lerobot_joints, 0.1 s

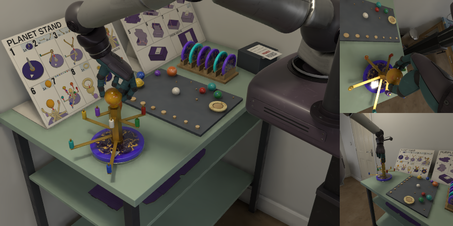R joints -66 66 -51 74 35 79 137, 483 290 186, 14 21 -97, -51 -82 -25, 41, tips 16 20 124, 23 76 125, 6 76 125, -10 43 56, -22 41 51. Torso joints 863. Base. Camera -308 833 764, 60 -57 -56, -69 -72 0
{"j1.pos": -65.8, "j2.pos": 65.9, "j3.pos": -50.6, "j4.pos": 73.9, "j5.pos": 35.0, "j6.pos": 79.4, "j7.pos": 137.4, "grip.pos": 43, "thumb_x.pos": 15.9, "thumb_y.pos": 19.9, "thumb_z.pos": 124.1, "index_x.pos": 23.3, "index_y.pos": 75.7, "index_z.pos": 125.3, "middle_x.pos": 5.6, "middle_y.pos": 76.2, "middle_z.pos": 125.4, "ring_x.pos": -9.7, "ring_y.pos": 43.3, "ring_z.pos": 55.7, "little_x.pos": -21.8, "little_y.pos": 41.4, "little_z.pos": 51.0, "t1.pos": 863.4, "forward.pos": 0.0, "left.pos": 0.0, "turn_left.pos": 0.0}

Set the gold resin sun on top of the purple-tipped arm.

{"j1.pos": -65.5, "j2.pos": 66.2, "j3.pos": -50.4, "j4.pos": 73.3, "j5.pos": 35.0, "j6.pos": 79.9, "j7.pos": 137.4, "grip.pos": 27, "thumb_x.pos": 16.9, "thumb_y.pos": 31.1, "thumb_z.pos": 122.2, "index_x.pos": 23.0, "index_y.pos": 69.6, "index_z.pos": 124.3, "middle_x.pos": 5.9, "middle_y.pos": 69.3, "middle_z.pos": 123.4, "ring_x.pos": -9.8, "ring_y.pos": 43.5, "ring_z.pos": 55.6, "little_x.pos": -21.5, "little_y.pos": 41.4, "little_z.pos": 51.1, "t1.pos": 863.4, "forward.pos": 0.1, "left.pos": 0.0, "turn_left.pos": 0.0}
